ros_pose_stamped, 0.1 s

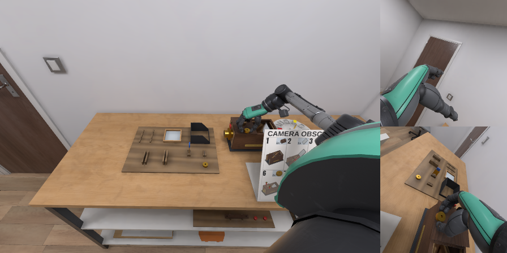R 436 -562 145, 0 1 -100, 64 76 0, 29, tips 15 25 124, 24 69 125, 7 69 126, -10 40 66, -22 39 59. L 383 460 681, 69 -71 -15, -69 -58 -43, 96, tips 15 12 123, 21 -106 124, 4 -106 125, -13 -107 122, -28 -104 102. Base. Head -30 41. Camera 78 -42 666, 65 -37 -66, -50 -87 0
right_pose: {position: {x: 0.4359, y: -0.5617, z: 0.1454}, orientation: {x: -0.343, y: -0.939, z: -0.002, w: 0.003}}
right_gripper: {position: 0.0291}
right_thumb: {thumb_x: 0.0147, thumb_y: 0.0250, thumb_z: 0.1243}
right_index: {index_x: 0.0242, index_y: 0.0691, index_z: 0.1251}
right_middle: {middle_x: 0.0065, middle_y: 0.0691, middle_z: 0.1257}
right_ring: {ring_x: -0.0101, ring_y: 0.0398, ring_z: 0.0661}
right_little: {little_x: -0.0216, little_y: 0.0390, little_z: 0.0594}
left_pose: {position: {x: 0.3827, y: 0.4596, z: 0.6809}, orientation: {x: 0.614, y: -0.445, z: 0.642, w: 0.112}}
left_gripper: {position: 0.0960}
left_thumb: {thumb_x: 0.0150, thumb_y: 0.0120, thumb_z: 0.1231}
left_index: {index_x: 0.0211, index_y: -0.1056, index_z: 0.1242}
left_middle: {middle_x: 0.0040, middle_y: -0.1062, middle_z: 0.1253}
left_ring: {ring_x: -0.0126, ring_y: -0.1069, ring_z: 0.1215}
left_little: {little_x: -0.0281, little_y: -0.1044, little_z: 0.1022}
base: {forward: 0.0000, left: 0.0000, turn_left: 0.000}
head: {pan: -0.520, tilt: 0.717}

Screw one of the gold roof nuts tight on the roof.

right_pose: {position: {x: 0.4347, y: -0.5623, z: 0.1458}, orientation: {x: -0.344, y: -0.939, z: 0.001, w: 0.004}}
right_gripper: {position: 0.0288}
right_thumb: {thumb_x: 0.0146, thumb_y: 0.0251, thumb_z: 0.1243}
right_ring: {ring_x: -0.0102, ring_y: 0.0399, ring_z: 0.0662}
right_little: {little_x: -0.0210, little_y: 0.0390, little_z: 0.0590}
left_pose: {position: {x: 0.3808, y: 0.4593, z: 0.6816}, orientation: {x: 0.614, y: -0.445, z: 0.643, w: 0.111}}
base: {forward: -0.0001, left: 0.0001, turn_left: 0.000}
head: {pan: -0.517, tilt: 0.715}
